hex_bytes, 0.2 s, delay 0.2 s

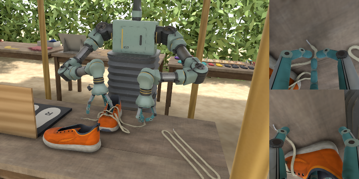R -161 508 1145, 13 99 -10, 92 -8 38, 142, tips 0 -82 146, 71 41 146, -71 41 146. L 72 519 1037, 0 100 0, 99 0 -11, 14, tips 0 15 133, 13 -7 133, -13 -8 132. Base. Camera 535, 1 32 95, 100 -5 0

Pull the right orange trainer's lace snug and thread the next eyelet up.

80080080080080080000080080080080080080080080080080280483D800800800E63800800800800800800800800800800800800
